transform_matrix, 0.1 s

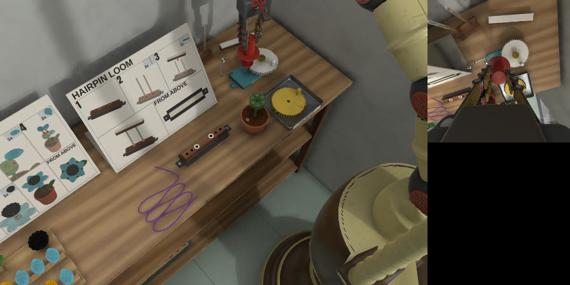R 730 31 193, -1 -1 -100, -8 -100 1, 33. Base. Camera -13 569 1145, 42 -24 -87, -47 -88 1
matrix: 0.997 -0.083 -0.007 0.730 -0.083 -0.997 -0.007 0.031 -0.006 0.007 -1.000 0.193; gripper: 0.033
base: 0.000 0.000 0.000

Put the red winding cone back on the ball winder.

matrix: 0.997 -0.083 -0.007 0.730 -0.083 -0.997 -0.001 0.031 -0.007 0.001 -1.000 0.187; gripper: 0.024
